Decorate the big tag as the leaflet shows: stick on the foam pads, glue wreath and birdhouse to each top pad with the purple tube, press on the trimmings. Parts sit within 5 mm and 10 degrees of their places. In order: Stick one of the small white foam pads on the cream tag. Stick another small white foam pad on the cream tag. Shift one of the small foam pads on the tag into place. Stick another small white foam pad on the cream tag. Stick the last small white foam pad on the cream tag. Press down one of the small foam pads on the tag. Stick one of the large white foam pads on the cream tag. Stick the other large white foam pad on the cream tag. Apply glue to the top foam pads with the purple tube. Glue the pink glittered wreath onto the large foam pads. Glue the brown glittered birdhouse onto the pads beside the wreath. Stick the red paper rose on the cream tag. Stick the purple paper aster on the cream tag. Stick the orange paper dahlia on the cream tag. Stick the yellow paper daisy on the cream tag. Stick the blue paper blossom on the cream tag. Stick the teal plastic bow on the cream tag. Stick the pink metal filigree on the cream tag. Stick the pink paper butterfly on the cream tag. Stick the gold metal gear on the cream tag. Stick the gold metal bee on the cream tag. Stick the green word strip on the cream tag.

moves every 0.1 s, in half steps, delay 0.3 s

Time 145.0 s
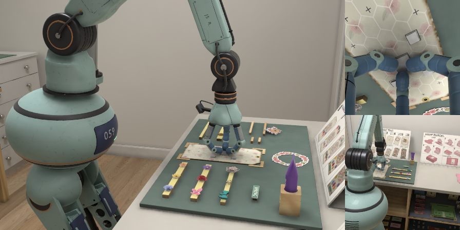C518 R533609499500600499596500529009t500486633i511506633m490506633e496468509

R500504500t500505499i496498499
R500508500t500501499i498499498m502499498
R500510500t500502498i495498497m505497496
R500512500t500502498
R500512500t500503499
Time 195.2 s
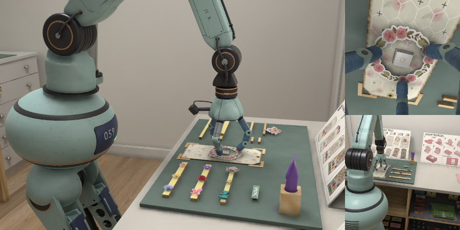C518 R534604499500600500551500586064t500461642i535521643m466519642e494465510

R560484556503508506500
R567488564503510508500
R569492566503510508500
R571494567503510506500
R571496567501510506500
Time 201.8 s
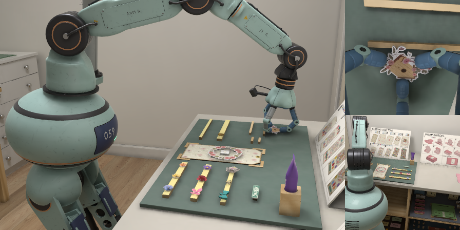C518 R579609542484599505567507574039t500470632i522513632m477513633e515502533

R449478453496526496500
R438482442494532497500
R431486434494536497500i498497499m503496498
R429490435493536495500
R429492435493536495500
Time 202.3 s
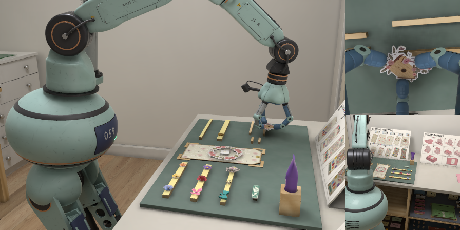C518 R568603532488599504580507559039t500470632i522513632m477513633e509485528

R429496435495536494500
R429500435496536496500
R429502433496538496500
R433506436495536494500
R438510442495532494500
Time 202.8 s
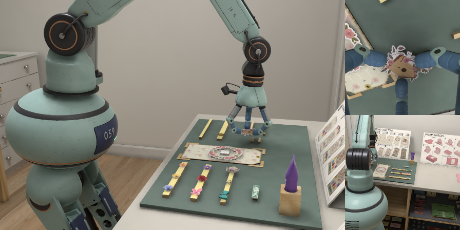C518 R547602512495600502597504524039t500469632i523512632m477512632e499470519

R445512449498528496500
R465514467498518498500
R482516482498510498500
R493510495
hold
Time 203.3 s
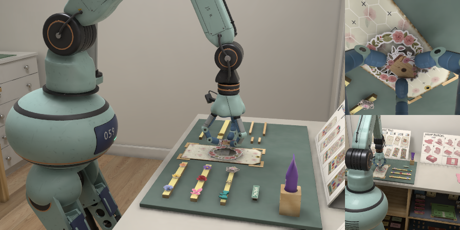C518 R533605500500600500600500500039t500469632i523512632m477512632e494465510

R500500500
hold
hold
R500504500500506500500
R502508500500510500500
R502512498
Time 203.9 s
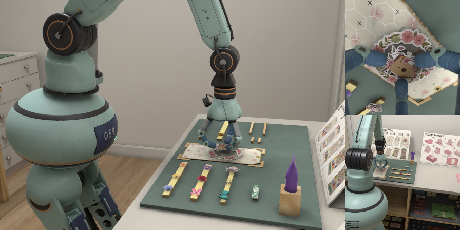C518 R533606499500600500600500499039t500469632i523512632m477512632e494466510

R502514498500502500500
R502510500
R500508500
hold
hold
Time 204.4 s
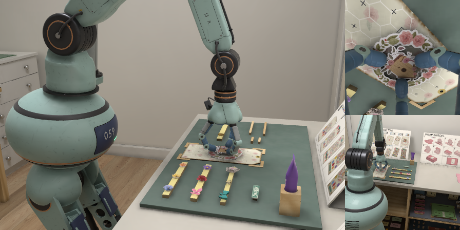C518 R533609499500600500600500494039t500469632i523512632m477512632e496468509

R500502500
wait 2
Rt500502499i499498499m502499499
Rt500499500i499500500m501500500
Rt500498503i502501500m498501500
Ri503502500m497502500
Rt500498503
Rt500498502
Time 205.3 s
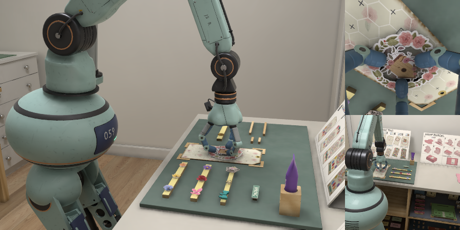C518 R533609499500600500600500494039t500469632i523512632m477512632e496468509

Rt500498501
hold
Rt500497500
hold
Rt500498498
Rt500499498
Rt500499498
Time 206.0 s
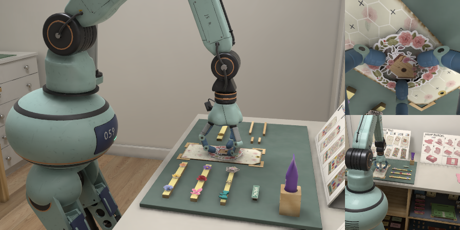C518 R533609499500600500600500494045t500467634i526514632m474514632e496468509

Rt500501501i503502501m497502501
hold
Ri502502501
Rm499501501
R500498500t500500501
R500496500
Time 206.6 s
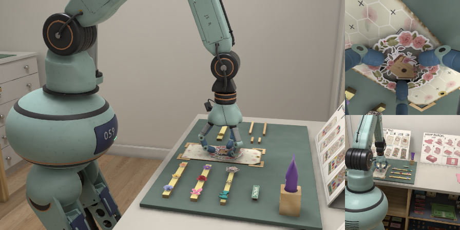C518 R533609499500600500600500494049t500467633i528516633m472515633e496468509

R500496500
Rm500501500
R500498500
hold
hold
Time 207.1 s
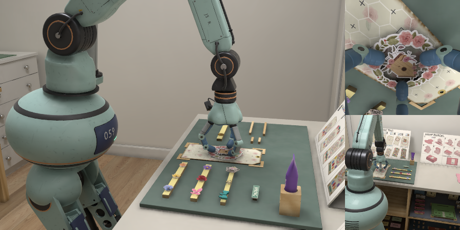C518 R533608499500600500600500494049t500467634i528516633m471516634e496468509

hold
R500498500t500505499i496498499m504497499
R500496500
hold
Rt500501499i495497499m505497499
R500500502i496497500m505497500
Rt500507500i496498500m505498500
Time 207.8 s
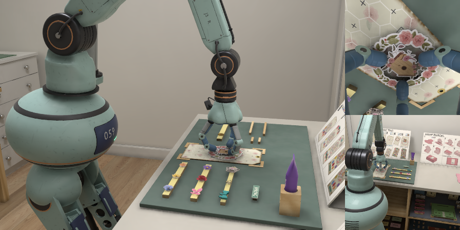C518 R533608499500600500600500494041t500472633i525514633m475514633e495467509

Rt500506500i496498500m505498500
Ri496498500m505497500
Rt500503500i496498500m505497500
Rt500503500i496498500m505497500
Rt500504500i496498500m505497500
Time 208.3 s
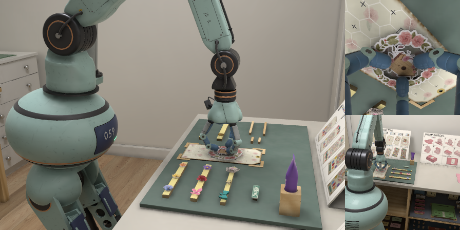C518 R533608499500600500600500494027t500478633i519511632m482511633e495467510

Rt500504500i496497500m505497500
Rt500504500i496497500m505497500
Rt500504500i496497500m505497500
Rt500505500i496498500m505497500
Rt500505500i495498500m505497500
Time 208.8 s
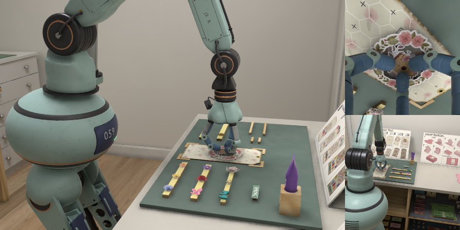C518 R533608499500600500600500494015t500482633i514508633m489507633e495467510

R500504500t500505500i495498500m504497499
R500508500t500505500i495497500m503498499
R500512500t500505500i495497500
R498516500t500505499
Rt500502499i497498498m504499498
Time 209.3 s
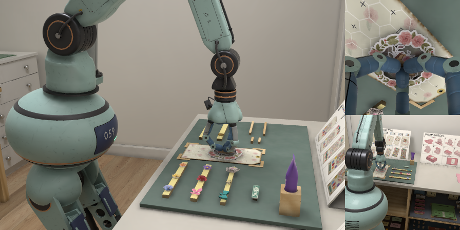C518 R533609499500600500600500494000t500490633i508504633m494503633e496468509

R500516500t500504497i493496495m507496495
Rt500507495i490494492m510494492
Rm511494492
hold
hold
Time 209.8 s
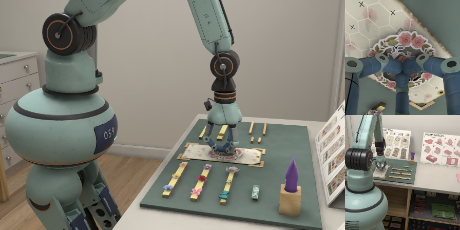C518 R533609499501600500600499494000t500491632i507504632m494503633e496468509

hold
hold
hold
Rm510495494
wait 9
R498504502t500504498i493497495m508496495
R498496502t500495500i502502499m498502499
R498494502t500485503i513508501m487508501
R498490498t500483502i516509501m483510501
R495482490
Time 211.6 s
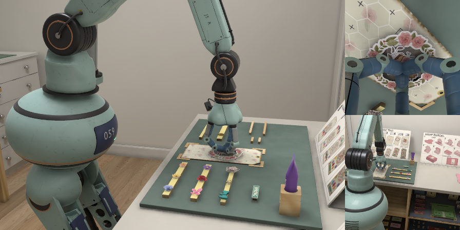C518 R533608499500600500600500494002t500490631i508504631m493503632e496468509

R490476477500504500500i507504501
R479474454500508500500m497502500
R469476431500510500500
R461480413500512500500
R458484406500514502500
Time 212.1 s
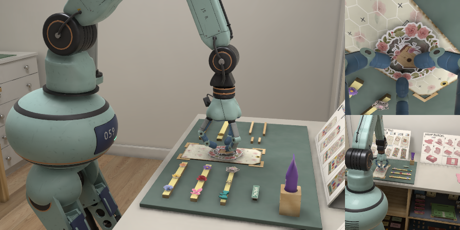C518 R531604494500600500600500492035t500474633i522512633m478512633e492464507

R458490406500514502500
R459496408498514500500
R459502414498514500500
R464506423500512500500
R477510446
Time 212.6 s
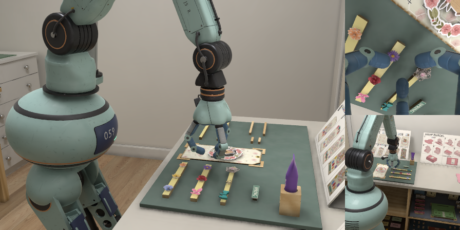C518 R519600467500600500597500478036t500474633i523513633m477513633e484461494

R487514469498504502500
R495510488
hold
R500500500
hold
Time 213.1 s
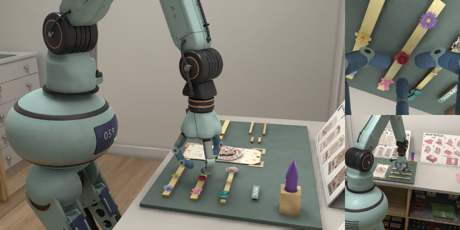C518 R514602457500600500596500473036t500474633i523513633m477513633e482464486

hold
R500506500
R502514500
R502520498
R500524498
R500520500
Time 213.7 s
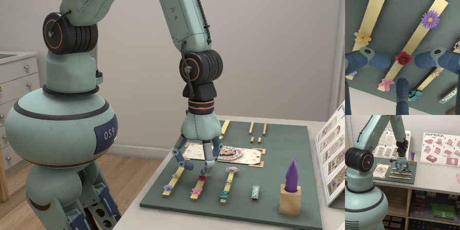C518 R514604457500600500596500473036t500474633i523513633m477513633e482465486

R500514500
R500508500
R500506500
hold
hold
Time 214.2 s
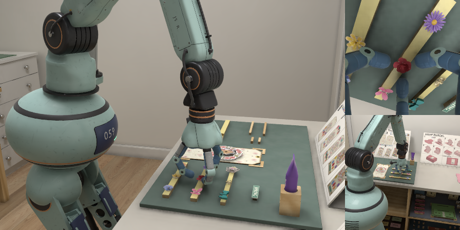C518 R514608456500600500596500473036t500474633i523513633m477513633e484468484

hold
Rt500507500i495498500m505498500
hold
Ri495497500m505497500
Rt500503500i495497500m504497500
Rt500503500i496497500m504497500
Rt500503500i495497500m505497500
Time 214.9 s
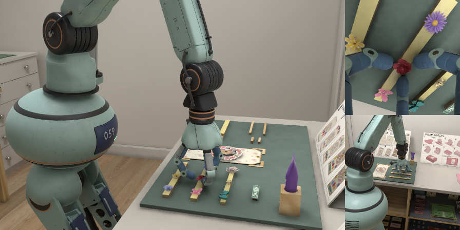C518 R514608456500600500596500473026t500480633i519511633m481511633e485469484

Rt500504500i495497500m505497500
Rt500499499i500500499m505497499
Rt500501498i497498497m502499498
Rt500503497i495497496m504498496
Rt500503499i497498499m502499498
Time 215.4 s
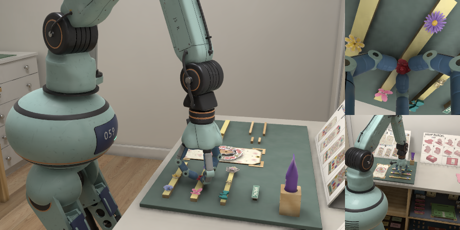C518 R514608456500600500596500473017t500483634i515508634m487508634e484468484

hold
Rt500502499
hold
Rm502498498
R500500500t500503498i497498498m503498498
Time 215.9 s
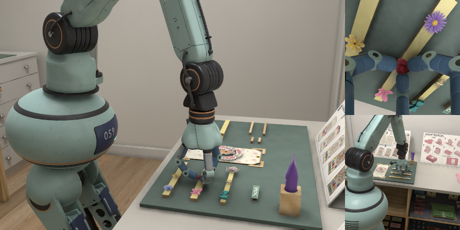C518 R514608456500600500596500473015t500483633i514508632m487508633e484468484

R500498500
R501490506i498498499m502498498
R500482516t500502499
R500478536
R501478566
R501482590i498499499m501498499
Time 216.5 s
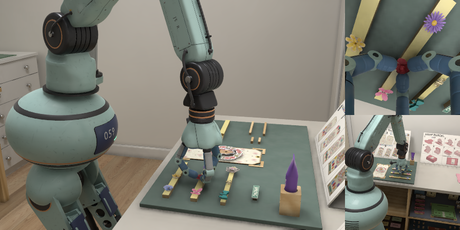C518 R514607457500600500596500473015t500483633i514508632m487507632e484467486

R502488600
R504496604
R503502606
R502506602
R501512594t500503498i498498498m502497498
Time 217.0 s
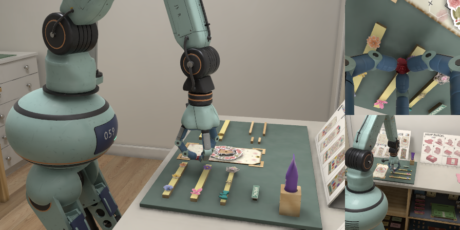C518 R515602481500600499596500473015t500483633i514508632m487507632e485460499

R501518574
R501520546i498498499
R500516522t500502498m501498499
hold
R500500502
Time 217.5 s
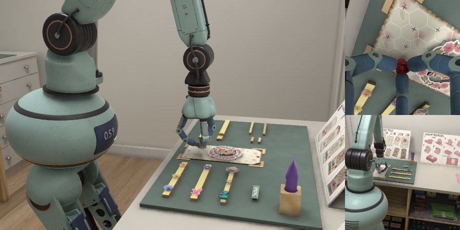C518 R515606503499600499596500473015t500483633i514508632m487507632e490460511

Ri499499499
hold
R500504500502502498500
R502508500500506498500
R502512498500510500500
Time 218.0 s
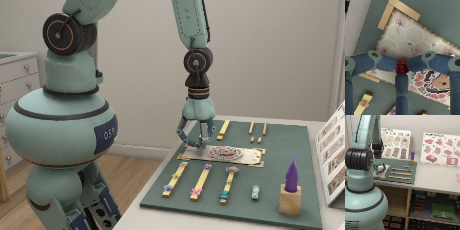C518 R515607504499600500596500473015t500483632i513507632m487507632e490461511

R502512500500510500500
R500510500500506500500
R500508500
R500508500
R500508500
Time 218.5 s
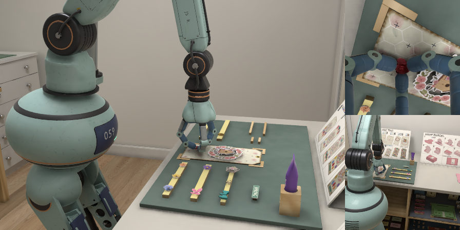C518 R516609504500600500594500466015t500483632i513507632m487507632e492463510

R500508500
Ri499498500m502499499
hold
Rm502498499
hold
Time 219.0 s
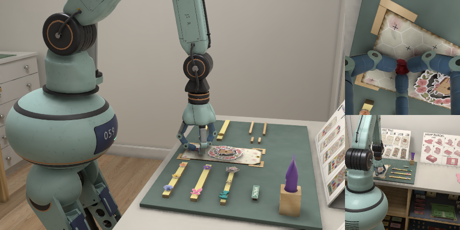C518 R516610504500600500594500466015t500483632i514507631m487506631e493464510

Rt500503499
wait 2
R500504500t500501500i499499500m501499500
R500500500t500499500i499500500m501500500
Rt500498500i502501500m498501500
R500498500t500497500i503502500m497502500
R500492500
R500488500
R500486500
R500486500
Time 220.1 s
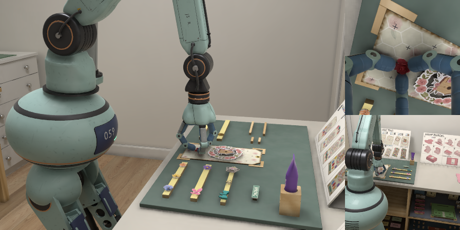C518 R516609504500600500594500466021t500480632i516509631m485508632e492463510

R500492500i501500500
hold
hold
hold
R500506500t500505501i497499501m504499501
